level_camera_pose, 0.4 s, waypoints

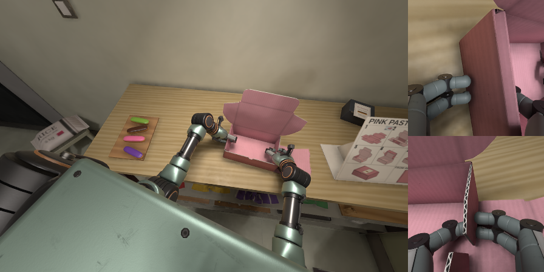R 360 679 381, 13 59 80, 97 9 -22, 0, tips 0 -10 129, 12 6 129, -12 6 131. L 129 677 435, 58 81 11, 76 -48 -45, 20, tips 0 23 129, 12 -15 130, -12 -14 129. Base. Camera 696, 0 82 57, 100 0 0
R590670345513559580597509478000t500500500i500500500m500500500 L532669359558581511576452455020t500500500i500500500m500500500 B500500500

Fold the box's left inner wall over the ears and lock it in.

R589672345513557581597509478000t500512492i500491496m500490493 L533669359558580511575452455005t500486492i500511496m500511495
